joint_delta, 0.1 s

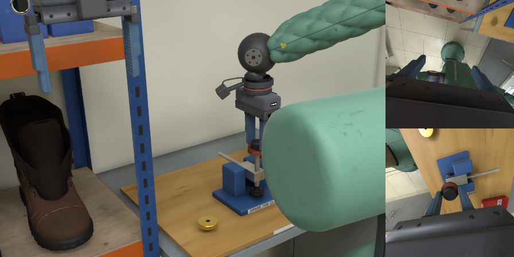R joints -17 144 24 118 -44 66 130, 624 -282 1083, 0 0 -100, 100 -2 0, 39. L joints 158 46 -103 115 147 -104 71, 414 164 1362, 0 0 -100, 0 -100 0, 110. Torso joints 508. Base. Camera -172 354 1515, 81 -47 -36, -52 -86 -4

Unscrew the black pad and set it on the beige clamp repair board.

R501502498499504499634500 L501500500499500499500500 T499
